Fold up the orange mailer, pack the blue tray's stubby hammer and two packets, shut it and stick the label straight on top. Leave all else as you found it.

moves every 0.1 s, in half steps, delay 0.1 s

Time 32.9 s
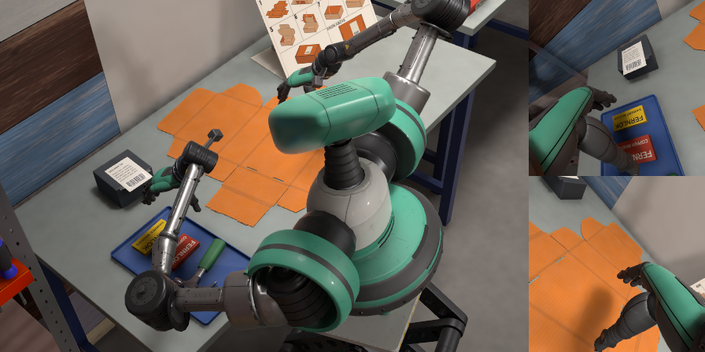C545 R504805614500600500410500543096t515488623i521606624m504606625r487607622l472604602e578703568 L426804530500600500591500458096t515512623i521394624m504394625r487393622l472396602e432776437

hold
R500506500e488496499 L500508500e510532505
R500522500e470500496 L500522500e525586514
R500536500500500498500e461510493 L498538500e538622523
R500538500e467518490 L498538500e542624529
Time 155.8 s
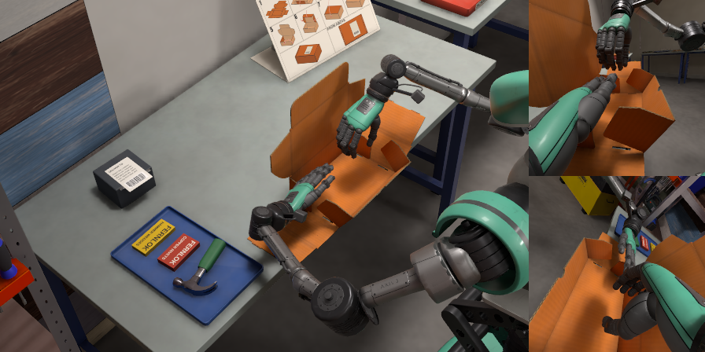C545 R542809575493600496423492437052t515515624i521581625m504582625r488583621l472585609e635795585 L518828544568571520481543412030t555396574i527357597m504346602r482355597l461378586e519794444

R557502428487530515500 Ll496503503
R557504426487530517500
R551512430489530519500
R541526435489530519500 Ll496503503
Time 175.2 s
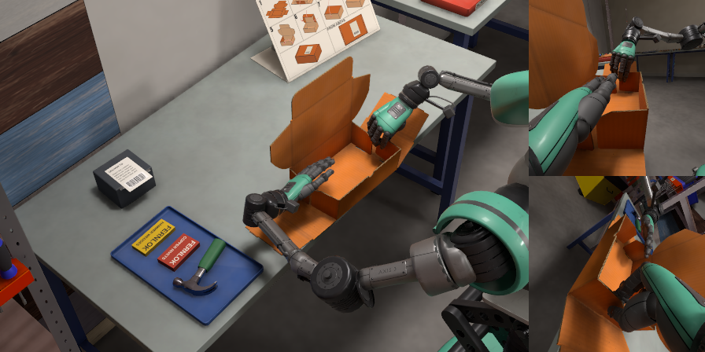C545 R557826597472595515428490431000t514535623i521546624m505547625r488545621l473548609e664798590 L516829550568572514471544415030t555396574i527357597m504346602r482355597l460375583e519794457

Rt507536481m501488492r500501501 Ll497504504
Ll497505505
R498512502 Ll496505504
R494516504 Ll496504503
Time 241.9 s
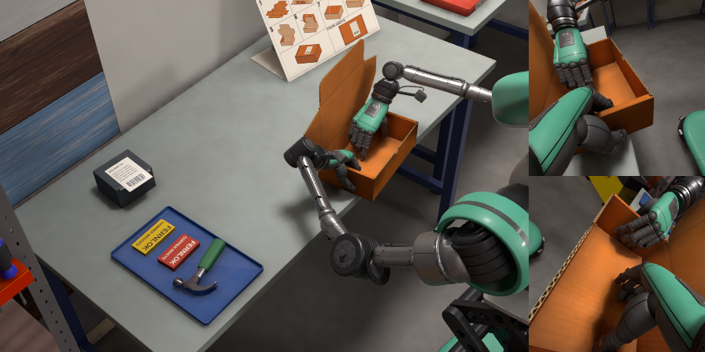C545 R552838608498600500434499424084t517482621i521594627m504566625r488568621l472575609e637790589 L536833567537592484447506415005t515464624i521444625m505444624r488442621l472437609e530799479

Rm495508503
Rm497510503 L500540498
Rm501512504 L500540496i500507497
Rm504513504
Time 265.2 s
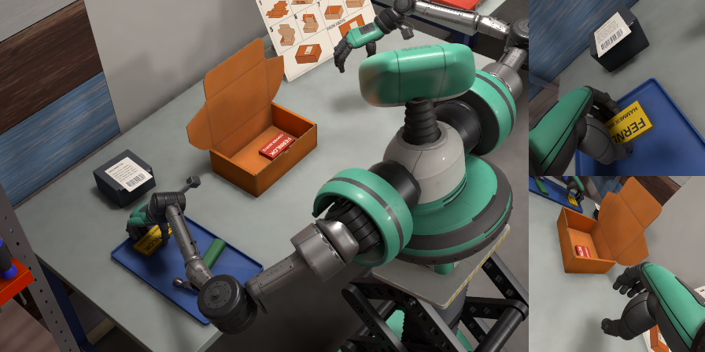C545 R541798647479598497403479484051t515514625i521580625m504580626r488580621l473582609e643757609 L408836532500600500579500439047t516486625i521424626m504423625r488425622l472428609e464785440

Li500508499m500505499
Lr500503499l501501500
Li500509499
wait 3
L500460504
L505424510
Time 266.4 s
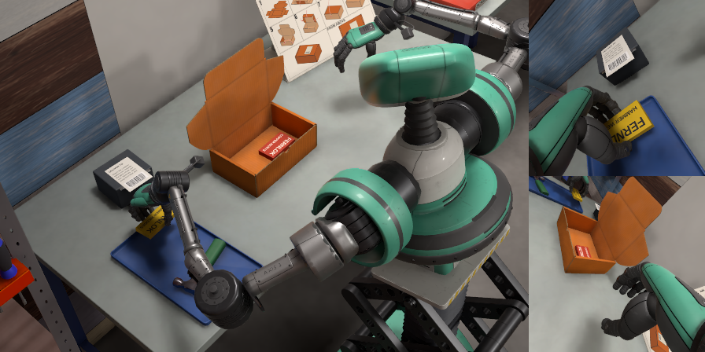C545 R541797647480598497403479484051t515514625i521580625m504580626r488580621l473582609e643757609 L413822537500600500579500439045t516484624i521424626m504424625r487425622l473428609e463783442

L577468567e490508549
L577468569500502500500e490510555
L577472569
L575476569500502500500
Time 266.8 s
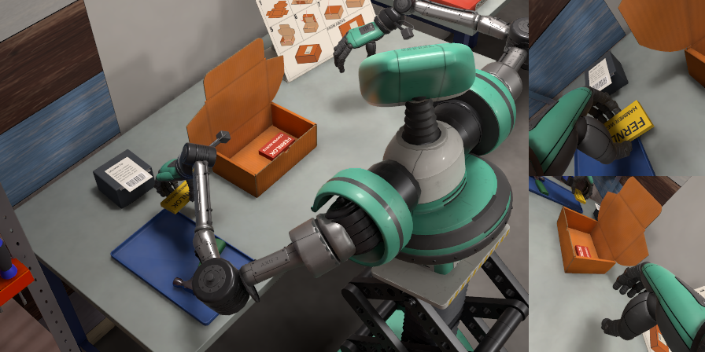C545 R541797647480598497403479484051t515514625i521580625m504580626r488580621l473582609e643757609 L429815551500600500578500438045t516484624i521424626m504424625r487425622l473428609e461785452

L573480571
L572486575500502500500
L570492577500504500500
L568496579e510504583
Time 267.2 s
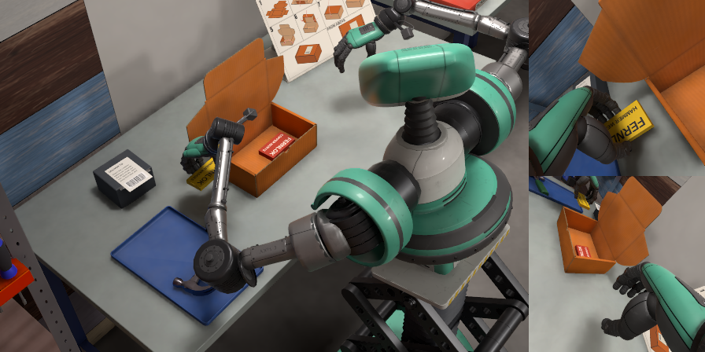C545 R541798647480598497403479484051t515514625i521580625m504580626r488580621l473582609e643757609 L444812566500600500578500437045t516484624i521424626m504424625r487425622l473428609e460788468

L568500579e514500583
L568498581502502500500e520500585
L568498581e526500584
L564498576500502500500e528496578
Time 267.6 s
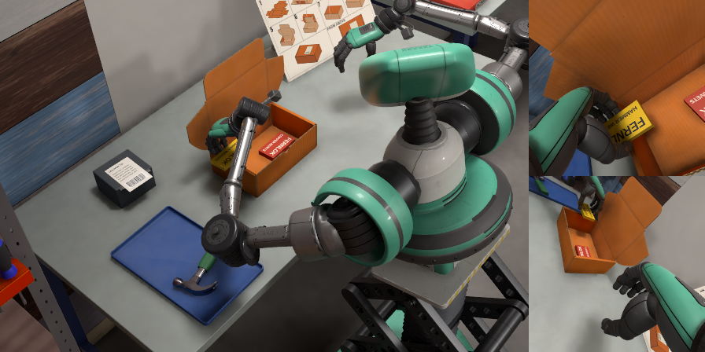C545 R541797647480598497403479484051t515514625i521580625m504580626r488580621l473582609e643757609 L459811583500600500577500436045t516484624i521424626m504424625r487425622l473428609e463788486

L542498547
hold
Lt498485498
hold
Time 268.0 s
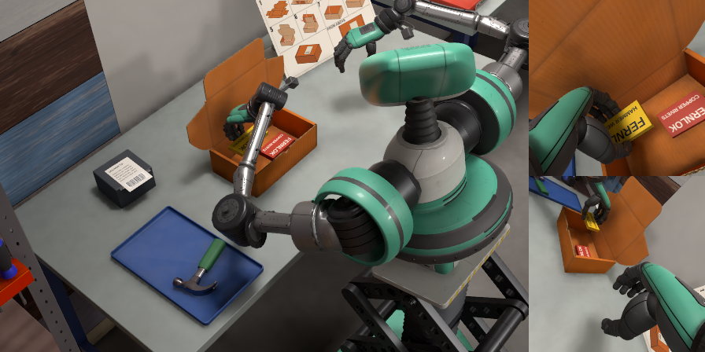C545 R541798647479598497403479484051t515514625i521580625m504580626r488580621l473582609e643757609 L468811594499600499576500435045t516484624i521424626m504424625r487425622l473428609e468788497

hold
hold
L500540502
L500580502
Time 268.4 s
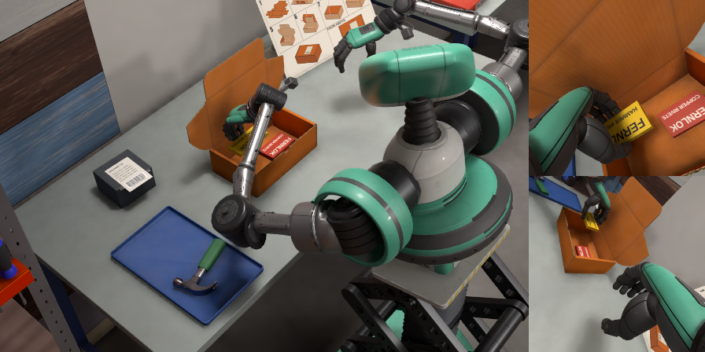C545 R541798647479598497403479484051t515514625i521580625m504580626r488580621l473582609e643757609 L467811593500600500576500435045t514484624i521424626m504424625r487424622l473428609e467788497

L500598500t501484498i500507499
L500590498
L502572498
L502550498e505512492
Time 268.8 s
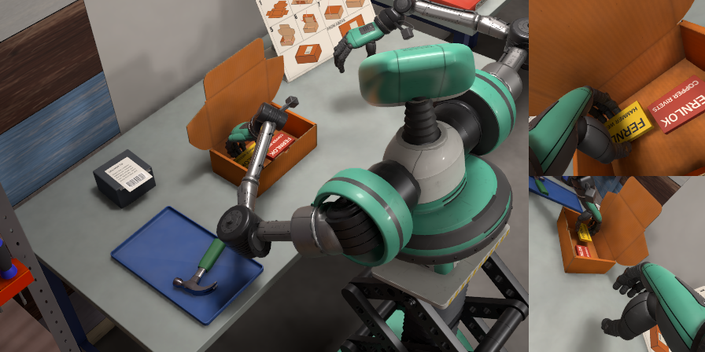C545 R541798647480598497403479484051t515514625i521580625m504580626r488580621l473582609e643757609 L467830594500600500576500435045t515484625i521424626m504424625r487424622l473428609e470795494

L500522500
L500506500
hold
hold
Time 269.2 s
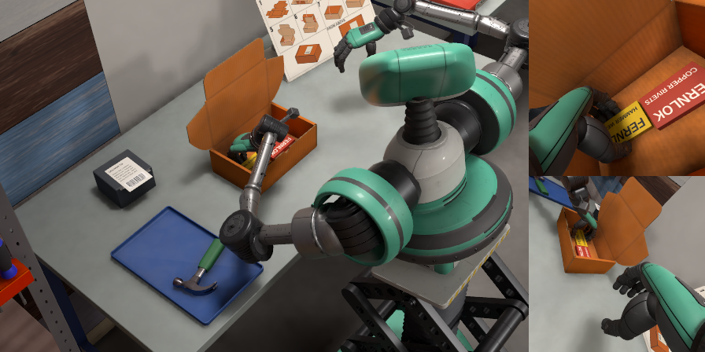C545 R541798647480598497403479484051t515514625i521580625m504580626r488580621l473582609e643757609 L467836594500600500576500435045t515484625i521424626m504424625r487424622l473428609e471797493

L500498498
hold
L500474500t500492499i500504500m500502500r500501500
L500430500t499500500i500501500m500501500r500501500
L500400498t500501500i500499500m500499500r500499500l500499500
L497396492t500501500i500498500m500498500r500498500l500498500
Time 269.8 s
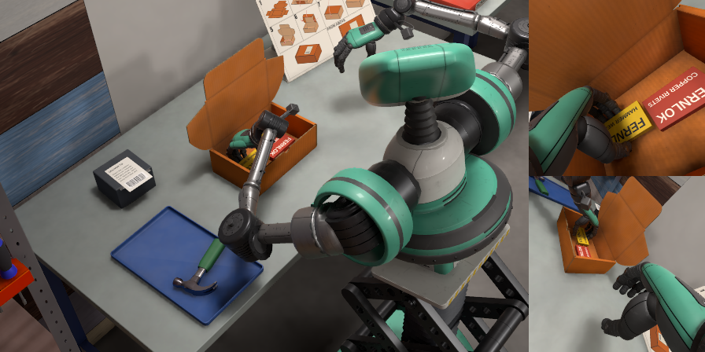C545 R541798647480598497403479484051t515514625i521580625m504580626r488580621l473582609e643757609 L467830593500600500576500435046t515484625i521424626m504424625r487424622l473428609e470795494

L492414473500498500500t500501500i500497500m500497500r500497500l500497500e477468492
L482442445500494500500t500503500i500497500m500497500r500496500l500496500
L474472420500492500500t500507500i500492500m500492500r500491500l500486500
L469490404500492498500t500510500i500490500m500489500r500489500l500486500
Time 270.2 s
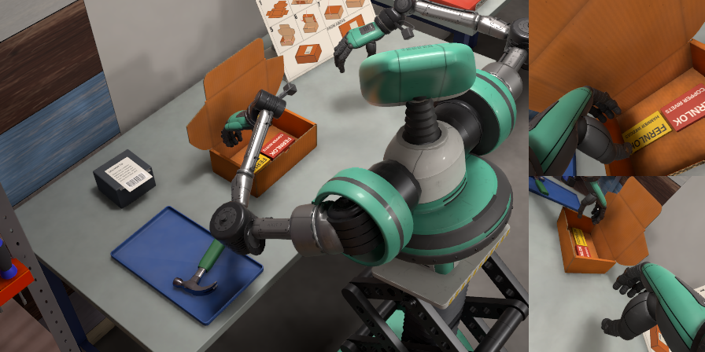C545 R541798647479598497403479484051t515514625i521580625m504580626r488580621l473582609e643757609 L466813588499600501577501437051t515487625i521421626m504421625r487421622l473425609e466789491

L466498394498490498500m500491500
L466500392498490500500
L466502392498490500500t500501500m500499500e488488393
L466504392498490500500l500499500
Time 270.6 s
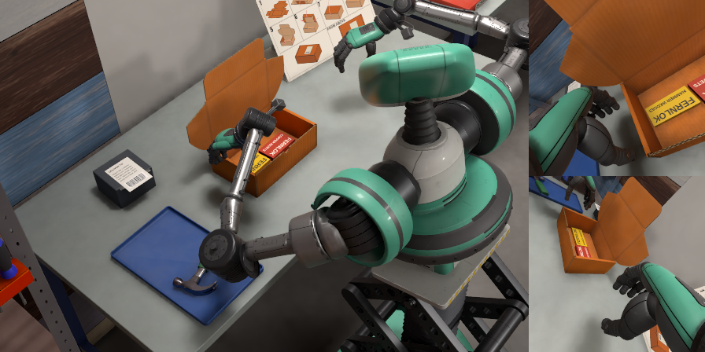C545 R541797647479598497403479484051t515514625i521580625m504580626r488580621l473582609e643757609 L459811567499600501581501442070t515496625i521411626m504411625r487411622l473411609e462790472

L466508392498490498500
L468516394500492498500l500498499
L466520396500492500500
L466524396498490500500
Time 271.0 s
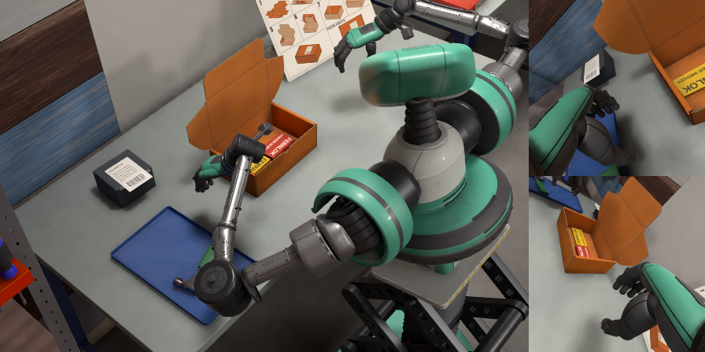C545 R541798647479598497403479484051t515514625i521580625m504580626r488580621l473582609e643757609 L452813544500600501585500447070t515496625i521411626m504411625r487411622l473410609e462786448

L468526396498490500500
L469526398500490500500
L468524396500492500500
L468524396498492500500
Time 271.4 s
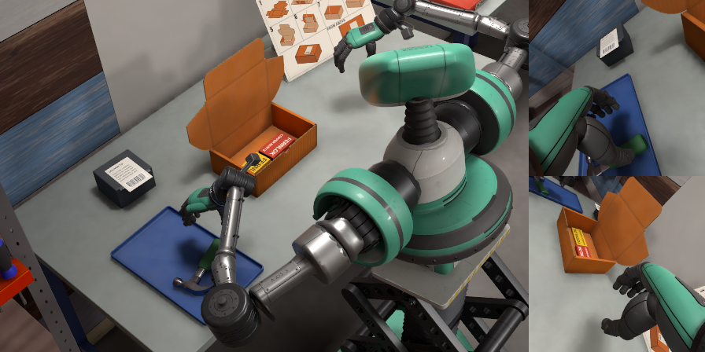C545 R541798647479598497403479484051t515514625i521580625m504580626r488580621l473582609e643757609 L445818522499600501589501454070t515496625i521411626m504411625r487411622l473412609e469772424

L474518420498492500500
L487510459
hold
hold
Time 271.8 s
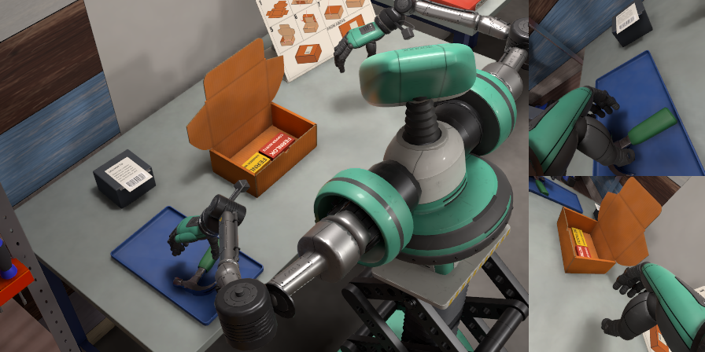C545 R541797647479598497403479484051t515514625i521580625m504580626r488580621l473582609e643757609 L440822506499600500591501458070t515496625i521411626m504411625r487411622l473412609e477753414

hold
hold
hold
L498498500
hold
